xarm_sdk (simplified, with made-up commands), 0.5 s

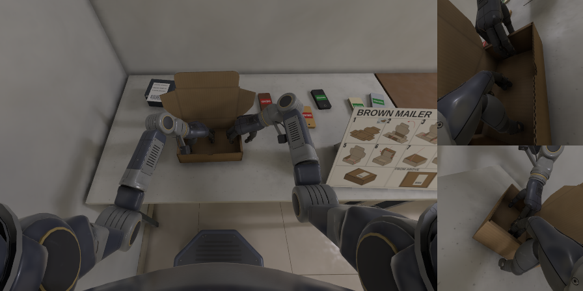R 504 -84 40, 5 17 -98, -4 98 17, 47, tips 15 15 125, 24 77 125, 6 77 125, -10 39 60, -21 39 57. L 497 70 16, 2 -1 -100, -52 86 -1, 80, tips 13 1 124, 24 -94 126, 6 -94 125, -10 -41 64, -21 -39 58. Base. Head 0 59. Camera 92 -1 683, 52 0 -86, 0 -100 0
right.set_servo_cartesian([504.1, -84.0, 39.7, 170.2, 3.1, -178.1])
right.set_gripper_position(413)
right.move_thumb(15.3, 15.4, 124.5)
right.move_index(23.8, 76.8, 125.1)
right.move_middle(5.7, 77.4, 125.3)
right.move_ring(-9.7, 39.2, 59.7)
right.move_little(-21.4, 38.7, 57.5)
left.set_servo_cartesian([496.6, 69.9, 16.5, -179.2, 0.7, -148.8])
left.set_gripper_position(708)
left.move_thumb(12.6, 1.1, 123.9)
left.move_index(23.6, -93.8, 125.6)
left.move_middle(5.8, -94.0, 124.9)
left.move_ring(-9.9, -40.6, 64.2)
left.move_little(-21.4, -39.1, 58.1)
base.move(0.0, 0.0, 0.0)
head.move(0.0, 59.2)

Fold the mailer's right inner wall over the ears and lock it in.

right.set_servo_cartesian([501.4, -83.0, 23.0, 170.9, -0.2, -178.0])
right.move_thumb(15.3, 15.2, 124.6)
right.move_index(23.7, 76.8, 125.0)
right.move_middle(5.1, 77.1, 125.1)
right.move_ring(-10.5, 40.2, 74.4)
right.move_little(-21.4, 38.7, 60.0)
left.set_servo_cartesian([494.7, 69.8, 5.6, -179.1, -0.2, -148.8])
left.set_gripper_position(699)
left.move_thumb(15.5, 0.1, 125.2)
left.move_middle(6.1, -94.1, 125.5)
left.move_ring(-9.9, -40.7, 63.4)
left.move_little(-20.6, -39.1, 57.5)
